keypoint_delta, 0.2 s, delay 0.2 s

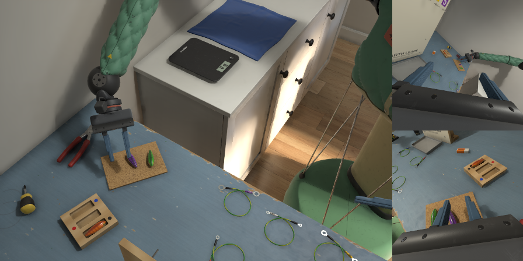R -208 840 619, 21 63 -75, -96 0 -28, 35. L 279 615 283, -92 19 34, 23 -44 87, 110. Camera 910, 0 76 65, 100 0 0

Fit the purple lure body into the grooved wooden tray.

R486508531538500531549500505 L500500500500500500500499500
